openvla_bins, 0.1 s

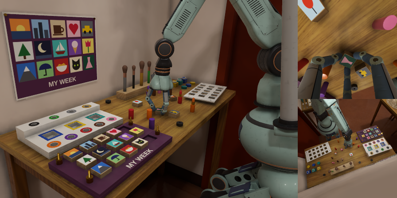R 46 41 944, -5 94 33, 99 10 -14, 36, tips 0 -23 146, 23 13 147, -25 14 147. Base. Camera 370, 4 -94 -33

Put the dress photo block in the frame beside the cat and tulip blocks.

128 124 126 128 128 128 37 128 129 128 127 127 128 128 128 128 128 128 128
